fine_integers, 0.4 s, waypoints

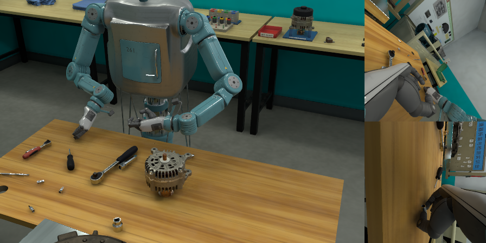R 447 -181 2, 26 -65 -72, 93 37 0, 1, tips 18 34 106, 18 57 108, 6 43 71. L 443 124 165, -45 -89 6, -86 45 25, 19, tips 17 -23 107, 17 -70 108, 6 -44 74. Base. Camera 1755 866 958, -81 -33 -48, -38 93 -1
44740,-18103,228,13687,20286,-5570,105,1804,3408,10594,1850,5675,10766,631,4350,7094,44278,12432,16453,9661,-12051,6824,1860,1682,-2333,10682,1684,-7027,10760,644,-4359,7409,0,0,0

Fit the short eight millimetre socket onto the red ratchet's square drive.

44743,-18101,135,13687,20283,-5567,22,1793,3596,10459,1886,5366,10579,637,4355,6551,44279,12435,16451,9664,-12051,6820,1968,1694,-2283,10684,1666,-7059,10765,645,-4360,7421,33,-13,8
